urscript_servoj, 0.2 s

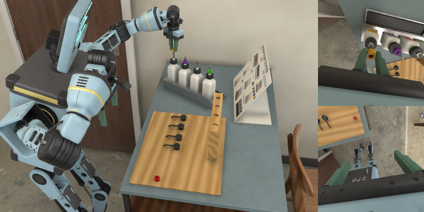R joints 133 41 -69 113 127 -115 85, 318 -181 433, 0 0 -100, 0 -100 0, 110. L joints 112 82 -77 74 -94 109 -129, 394 647 267, 0 0 -100, 86 -52 0, 23. Torso joints 482. Base. Camera 724 -1072 1172, -19 78 -60, 98 22 -4
servoj([2.3139, 0.7124, -1.1970, 1.9692, 2.2217, -2.0071, 1.4766]) # right
rq_move(0) # right
servoj([1.9599, 1.4225, -1.3507, 1.2933, -1.6462, 1.8958, -2.2540]) # left
rq_move(203) # left
set_torso([0.482])
set_base([0.000, 0.000, 0.0000])

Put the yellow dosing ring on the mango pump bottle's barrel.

servoj([1.9358, 1.4338, -1.3577, 1.3072, -1.6373, 1.8653, -2.2502]) # left
rq_move(214) # left
